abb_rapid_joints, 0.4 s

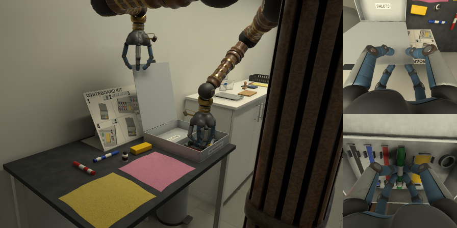R joints 60 79 -146 124 42 -55 -142, 379 -288 25, 1 1 -100, -68 -73 -1, 21, tips 0 -20 177, 22 2 178, 2 21 178, -19 -3 178. L joints -2 86 -85 65 84 -93 22, 733 -179 393, 0 0 -100, -71 70 0, 50, tips 0 35 179, 34 0 179, 0 -35 179, -35 0 179. Torso joints 530. Base. Camera -204 799 560, 56 -78 -30, -80 -60 6
T_ROB_R: MoveAbsJ [60.5,79.0,-145.5,123.7,41.6,-55.1,-141.9], vmax, fine, tool0;
T_ROB_R: g_MoveTo 21.4;
T_ROB_R: Set_thumb [0.0,-20.3,177.5];
T_ROB_R: Set_index [22.3,2.3,178.4];
T_ROB_R: Set_middle [2.3,20.6,178.3];
T_ROB_R: Set_ring [-19.3,-2.8,177.6];
T_ROB_L: MoveAbsJ [-1.6,86.2,-85.0,65.5,84.2,-92.8,22.0], vmax, fine, tool0;
T_ROB_L: g_MoveTo 49.7;
T_ROB_L: Set_thumb [0.0,34.8,179.2];
T_ROB_L: Set_index [34.3,-0.3,179.0];
T_ROB_L: Set_middle [-0.1,-34.5,178.8];
T_ROB_L: Set_ring [-34.6,-0.1,178.8];
Set_torso [530.1];
Set_base [0.0,0.0,0.0];

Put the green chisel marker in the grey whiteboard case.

T_ROB_R: MoveAbsJ [60.9,78.8,-145.3,123.7,41.8,-55.3,-142.5], vmax, fine, tool0;
T_ROB_R: g_MoveTo 27.6;
T_ROB_R: Set_thumb [0.0,-22.8,177.6];
T_ROB_R: Set_index [24.9,1.6,178.6];
T_ROB_R: Set_middle [2.0,24.7,178.5];
T_ROB_R: Set_ring [-23.1,-2.3,177.7];
T_ROB_L: g_MoveTo 49.5;
T_ROB_L: Set_thumb [0.0,34.6,178.8];
T_ROB_L: Set_index [34.1,-0.7,179.0];
T_ROB_L: Set_middle [0.0,-35.1,178.8];
T_ROB_L: Set_ring [-35.1,0.0,178.8];
